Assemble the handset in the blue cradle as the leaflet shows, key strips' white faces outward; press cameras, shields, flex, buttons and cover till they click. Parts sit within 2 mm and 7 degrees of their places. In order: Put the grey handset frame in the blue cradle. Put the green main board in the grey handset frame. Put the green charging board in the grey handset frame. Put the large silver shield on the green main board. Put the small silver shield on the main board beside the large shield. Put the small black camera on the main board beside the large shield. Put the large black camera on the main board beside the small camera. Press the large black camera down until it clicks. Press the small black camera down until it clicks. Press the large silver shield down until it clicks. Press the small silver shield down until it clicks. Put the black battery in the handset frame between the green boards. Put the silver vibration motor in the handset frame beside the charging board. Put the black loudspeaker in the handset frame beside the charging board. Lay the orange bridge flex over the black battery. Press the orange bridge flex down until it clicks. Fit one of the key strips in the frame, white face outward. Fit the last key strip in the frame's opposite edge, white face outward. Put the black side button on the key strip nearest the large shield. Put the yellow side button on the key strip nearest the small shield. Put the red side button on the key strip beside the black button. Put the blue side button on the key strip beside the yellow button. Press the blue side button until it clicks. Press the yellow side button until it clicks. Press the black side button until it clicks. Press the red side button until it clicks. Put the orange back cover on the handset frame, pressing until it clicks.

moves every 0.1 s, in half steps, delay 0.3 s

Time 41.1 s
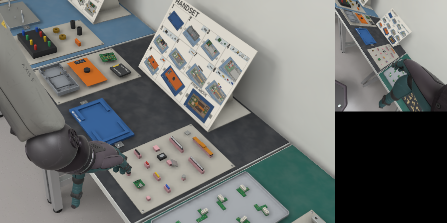C540 R475680403500600500551500586096t515488623i521606624m504606625r487607622l472604602e428549384

hold
B502503497
B507510490
B514520480
B521530470
B527539462
B532546455
B535550449
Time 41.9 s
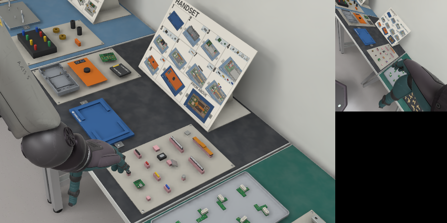C540 R472680406500600500555500583096t515488623i521606624m504606625r487607622l472604602e424548390

B538553446
B539554445
R500500502 B539553446
B536550449
B533546454
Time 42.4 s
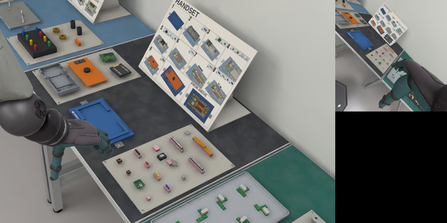C540 R463680419500600500568500573096t515488623i521606624m504606625r487607622l472604602e415549408

B528540460
B522532468
B515522477
B508512488
hold
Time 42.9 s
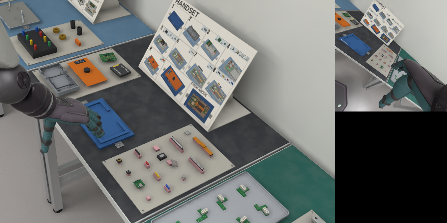C540 R457680435500600500580500561096t515488623i521606624m504606625r487607622l472604602e407549433

hold
hold
hold
hold
hold
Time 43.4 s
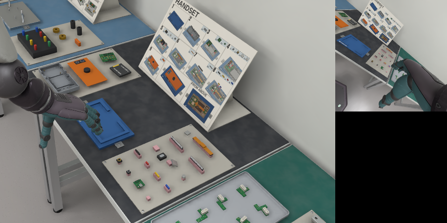C540 R456680437500600500581500558096t515488623i521606624m504606625r487607622l472604602e406549439

Rr500499500
Ri501500500m501500500r500480501l501492504
Ri502500500m502500500r501448487l503463506
Ri502500500r502438457l507439486
Rr502460448l506448460
Rr502488462l504475456
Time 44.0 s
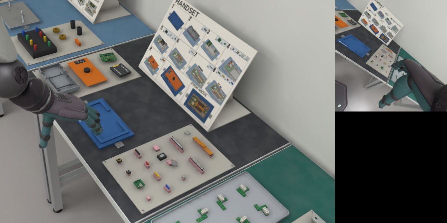C540 R456680437500600500581500558096t515488623i521606624m504606625r487601622l472602603e406549439

Rr501499488l500497475
Rr500500498l500500492
Rr500500498l501500498
R501500504r500501497l500500496
R508500511502500500500r500500498l500501497
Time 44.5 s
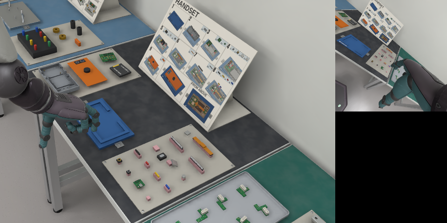C540 R456680437500600500581500558096t515488623i523606624m506606625r490540569l478539564e406549439

R516500522506500497500r500500499l500500498
R526502534510500496500l500500499
R537502551513498496500e527510493
R545502565517498495500e537514494
R554502580523500494500e546516494
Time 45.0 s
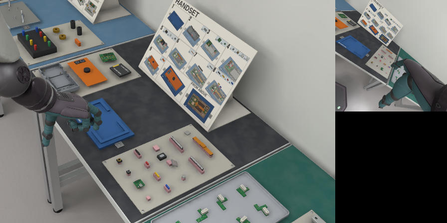C540 R458680440501600502581498558096t515488623i523606624m506606625r490540566l479539560e407549439

R559502596525500494500e552520495
R561502609529502493500e560524498
R561502624531502493500e567528501
R560504638534504496500e574534508
R555506649536504498500e582538515
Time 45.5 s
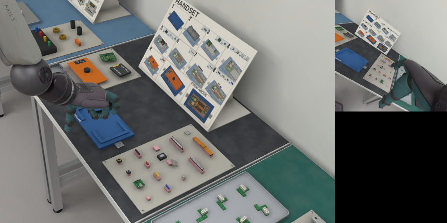C540 R469681457504598517581486557096t515488623i523606624m506606625r490540566l478539559e416552438

R549508660537506502500e585542524
R540510668537508504500e591546533
R529514674536510508500e591550546
R516520678534512510500e593556559
R501528676531512515500e589560572
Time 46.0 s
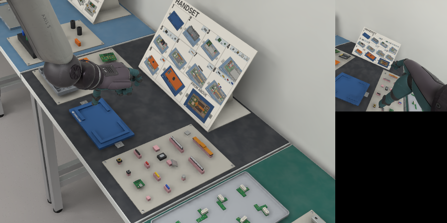C540 R480682488505591541583473550096t515488623i523606624m506606625r490540566l478539559e432560441

R489534674527514516500
R476542668519514517500
R462548660511512514500
R452554652502510512500e551558623
R444558639491508506500e536554630
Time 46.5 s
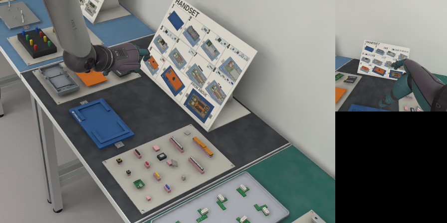C540 R482686521501582558588472538096t515488623i523606624m506606625r490540566l478539559e447569451

R436562628482504501500e521550634
R430562615475500498500e505544637
R422562604471498495500e489540638
R414560591466494493500e476536634
R408560578464492494500e467534627
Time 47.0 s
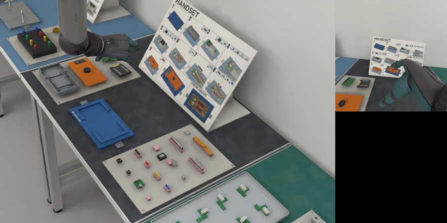C540 R471699553500584554592479534096t515488623i523606624m506606625r490540566l478539559e457582481

R401558565464492494500e459530620
R397556554465490496500e452530613
R395552542465490496500e448528604
R396550532467490497500e448526592
R400544521469490499500e445524582
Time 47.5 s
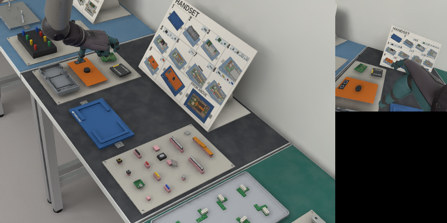C540 R452712568501594533589484543096t515488623i523606624m506606625r490540566l478539559e451589507

R405540512469490499500e447522572
R414534506474490500500e449518561
R423530501476490500500e456516552
R435524499480492501500
R449518496484494501500
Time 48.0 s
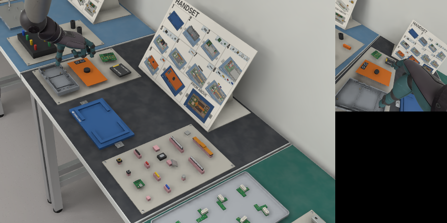C540 R433721573501599511585494552096t515488623i523606624m506606625r490540566l478539559e440594523

R461512496488496500500
R475506496
hold
R495500497
hold
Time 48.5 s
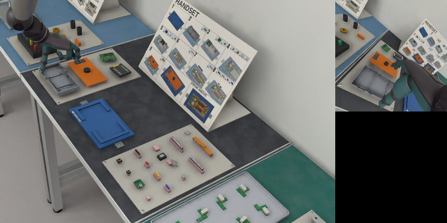C540 R422726572500600500583500555096t515488623i523606624m506606625r490540566l478539559e434596530

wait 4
R499498496
R499496494
hold
hold
hold
R500502498t500501500i500498501m500499500
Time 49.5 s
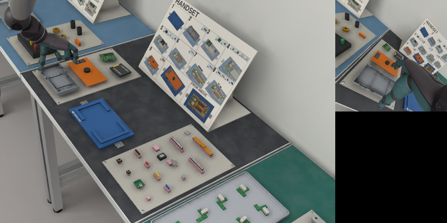C540 R422725572500600500583500556096t515488623i523606624m506606625r490540566l478539559e434596530

R502522500500498500500t500503501i500496501m500498500
R502544502t500508502i500494502m500496501r500500498l501501499
R505566503500496500500t500502501i501500500m500498500r500500499l501500500
R505576503500496500500t500499500
R504572501r500500501l500500501
R502556500
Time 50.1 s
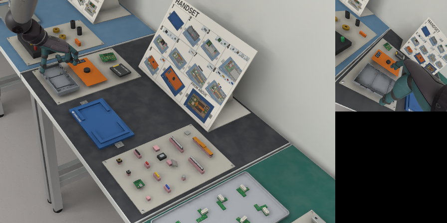C540 R422730572500600500583500556094t515493625i523601626m506603626r490540565l479539559e434598531

R500534498
R500516498
hold
hold
hold
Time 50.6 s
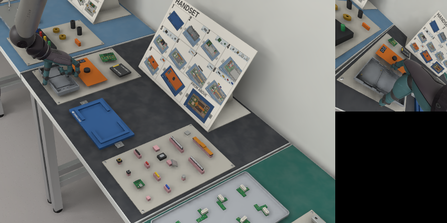C540 R423742573500600500582500558096t515490624i524601626m506603625r490540566l479539560e434611535

Rt500513501i500491500m500488500
hold
Rt500511500i500492499m500488500
Rt500495499i500504499m500495500
Rt500503500i500501500m500499500r500500499l500500499
Rt500511501i499498501m500497500r500500497l500500497
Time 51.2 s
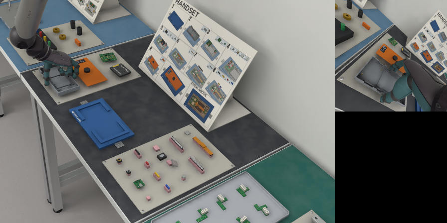C540 R423742573500600500582500558079t515500625i524594626m506594625r490540566l479539560e434611535

Rt500518501i499493501m500496500
Rt500514501m500493500r500500497l501500497
Rt500513500i500494500m500491499r500500497
Rr500500497l501501498
R500494498r500500497l500501498
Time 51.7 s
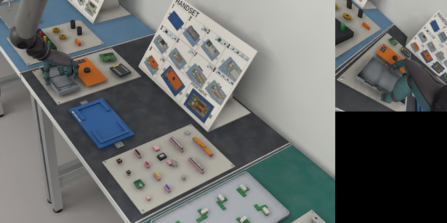C540 R423742573500600500582500558076t515503625i523593626m506593626r490540563l479539557e434611535

R500484498r500500497l500500498
R500472498l500500498
R500462498r500501498l500501498
R500462498e504470487
hold
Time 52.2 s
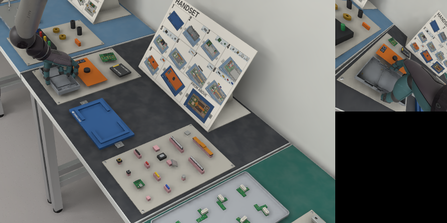C540 R423741573500600500582500558076t515502625i524592626m506592625r490540559l479540554e434610535

Rr499501499l500501499
hold
hold
R513492480r500501499
R530488459
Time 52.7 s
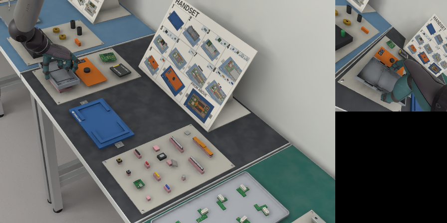C540 R423736573500600500582500558076t515502625i524592626m506592625r490541557l478542551e435606533

R553482430502500498500
R570480411
R582484397501498496500
R585488392501500496500e563482429
R585494388501500496500e564490424
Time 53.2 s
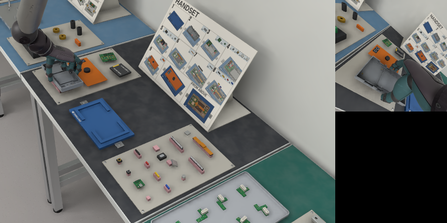C540 R429734564501600500582499558076t515502625i524592626m506592625r490542556l478542551e440602528

R587498388501500496500e563494418
R587502388501500496500e559500417
R585504390501500496500e556502413
R583510393501500496500e554504414
R578514398501500496500e551512414
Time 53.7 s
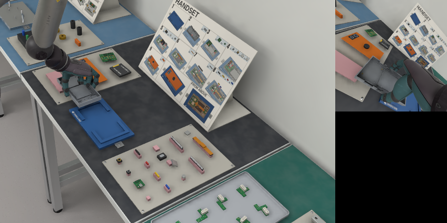C540 R447733543504600501581496558076t515502625i524592626m506592625r490542556l478542551e452600513

R566516412499500496500e540514426
R550514433
R530510459500500498500
hold
hold
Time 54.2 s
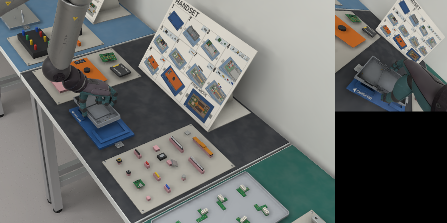C540 R463735524507600501581494558076t515502625i524592626m506592625r490542556l478542551e462601497

hold
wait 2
Rt499514501r500501499
R498498500
hold
hold
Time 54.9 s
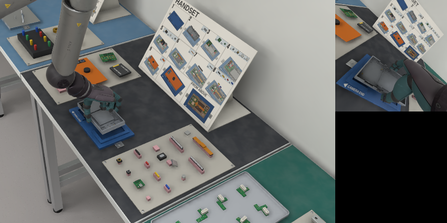C540 R464736522507600501581494558076t515502625i524592626m506592625r490542556l478542551e463602495

hold
R500508500
R500516500500502500500
R500522500
R500520498
R498516498
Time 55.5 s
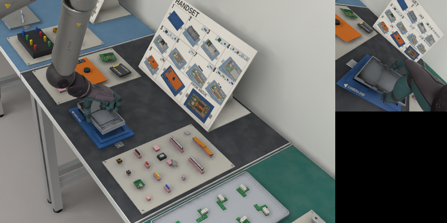C540 R464737522507600501581494558075t514502625i524592626m506592625r490543556l478542551e463602495

hold
R494504499
R494500499
R494504499501500504500
R498506498501500508500
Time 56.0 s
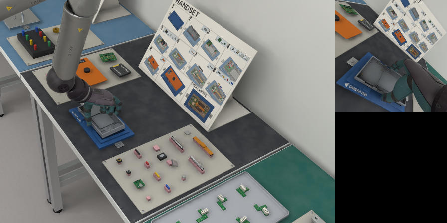C540 R464741522507600501582494557075t514502625i524592626m506592625r490543556l478542551e464607496

R502512500500500512500
R502512500500500514500t501513500
R502508500
R500504498t501510501i500496501m500493500
Rt500503500i500499500m500498500
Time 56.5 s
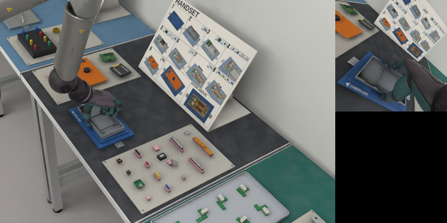C540 R464742522502600501582498557075t514502625i523593626m506593625r490543556l478542551e464607495

Rt500499500i500501500m500501500
Rt500497500i500503500m500503500
Rt500495500i500505500m500505500
Rt500494500i500505500m500507500r500498504l501498502
Rm501505500r500499503l500499503
Rt501497500m501502500r500498506l500498506
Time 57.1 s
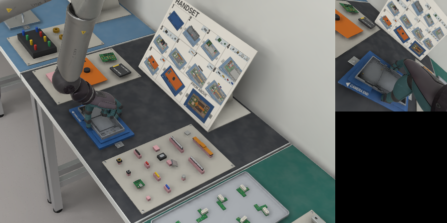C540 R464743522499600501582500557081t514500625i524596626m506595625r490543556l478542551e465607494

R500498500r500499504
R500494500l500500503
R500488500r500500502l501500502
R500474498r500500502
R498462498r500500502
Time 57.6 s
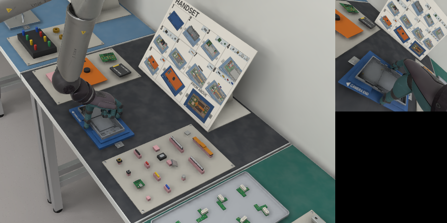C540 R464743522499600501582500557092t515493625i524600626m506601625r490540562l478539557e465607494

R498456498498500500500r500500502l500500501
R498458498r500500502
R500470500
hold
hold
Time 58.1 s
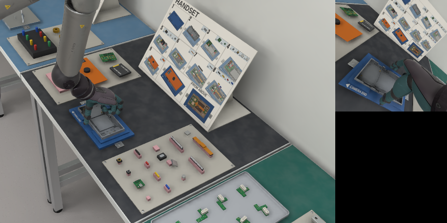C540 R464738522499600501582500557092t515493625i524600626m507601625r490540565l479539559e463602493

R500496498
hold
hold
Rm500498500
Rt500499500i498502500m499485499
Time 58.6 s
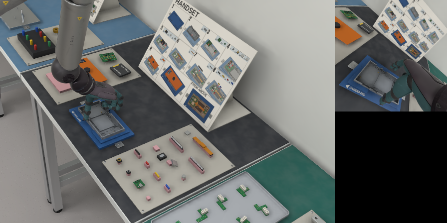C540 R464734522499600500582501557092t515493625i524600626m507601625r490540566l479539559e461597493

Rt500497499i495504499m498462486
Rt500495498i493504498m499450463
Ri494503499m501462453
Rt500497499
hold
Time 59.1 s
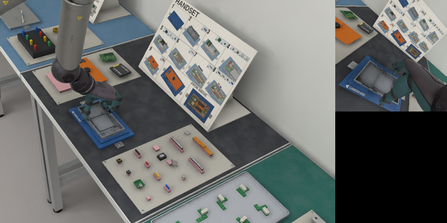C540 R464734522499600500582500557080t515492624i520603625m505570617r490540566l479539559e461597493

Rm500500496
hold
hold
R498498512t500515502i500484502
R497494531500502498500t500517500i500482498
R495490556500504498500t500515497i500485495
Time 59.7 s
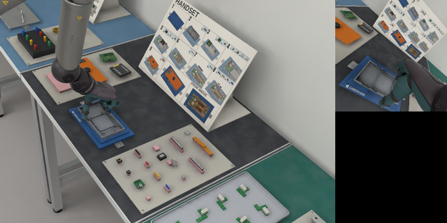C540 R464734522499600500582500557072t515488623i515606624m506544574r490540566l479539559e461597493

R494486576500506500500t500510491i501487483
R495486590500506500500t501511484i501489486
R494486596500506500500t501510486i501490490
R495488600500506500500t501511491i500497497
R493492603500506500500t500503497i500496499
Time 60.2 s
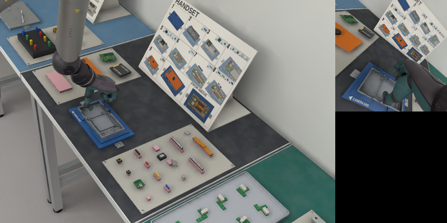C540 R464733533500600500584500555035t516511615i516578610m506544574r490540566l479539559e457595502

R493494605500506500500t500502499i500499500e452502567
R493498605500506500500t499501500i500497500m500500499r500500499e450508567
R493500605502506500500t500503500i500499500m500499500r499500500
R493502603502506500500t500501500i500498500
R495502602502506498500t501501500i500500501m500500501r500500501
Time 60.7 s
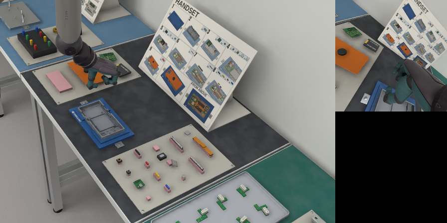C540 R463731554500600500586500551023t516520606i517572607m506544574r490540566l479539559e447594516

R495504602500506498500
R495506602500506500500i500501500
R493506603500506500500
R495506602500508500500e452538551
R493510603e465546542
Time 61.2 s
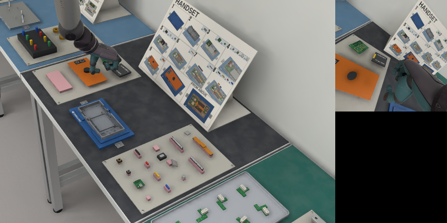C540 R462733575500600500588500548021t517522606i517572608m506544575r490540566l478539559e435598529

R495512600502506500500
R495514600502506500500
R494518598502508500500
R494520598
R495522590500506500500
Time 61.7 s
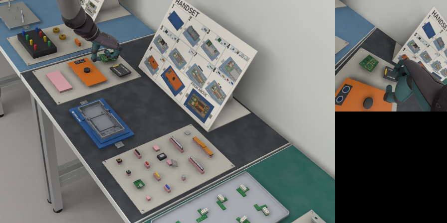C540 R461735594500600500590500544021t517522606i517572608m506544575r490540566l478539559e429604537

R495522582
R497518565500504500500
R498512547
R498506527
R500502512502502498500
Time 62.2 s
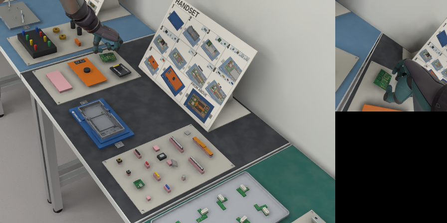C540 R460739614499600500592501540021t517522606i517572608m506544575r490540566l478539559e427619541

hold
hold
hold
hold
hold
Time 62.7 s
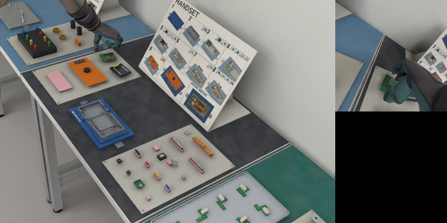C540 R460741619500600500592500539021t517522606i517572608m506544575r490540566l478539559e426627543

hold
R499496496
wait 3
R499512496
R500526498
R500534498
R500532498
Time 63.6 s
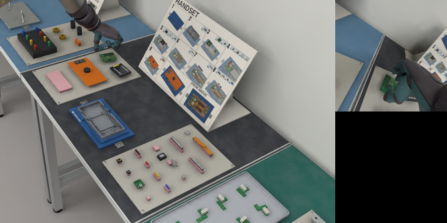C540 R460741619500600500592500539021t517522606i517572608m506544575r490540566l478539559e426627543

hold
R499510496
hold
hold
R500498498
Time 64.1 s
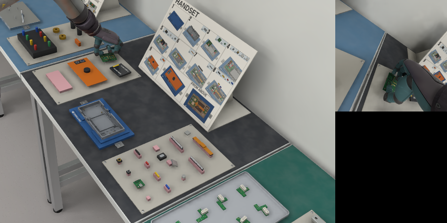C540 R460746619500600500592500539021t517522606i517572608m506544575r490540566l478539559e425632543

Rt500501500i500499500
Rt500504499i501496499m500500498r500500498l500500499
Rt500507498i501493498m500500497r500500497l501500497
Rt500508498i501493498m500500497r500500497
Ri501493498m500500497r500500497l501501497
Rm500500497r500500497
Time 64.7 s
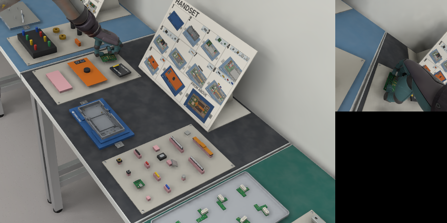C540 R460747619500600500592500539017t517524606i517569607m506544573r490540565l479539558e425632543

Rt501507498m500500497r500500497l500500498
Ri501492497m500500497r500500497l500500498
R499494496m500500497l500500498
R500484498m500500497r500501497l500501498
R500472498
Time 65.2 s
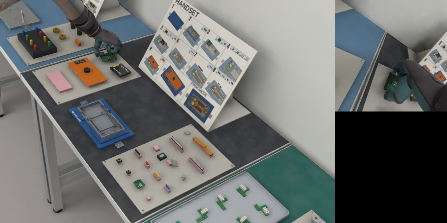C540 R460747619500600500592500539017t517525606i517569607m506544568r490540560l479540554e425632543

R500460498t500508497m501500497l500501498
R499462496r500501499
hold
Rm500501499r499501499
hold
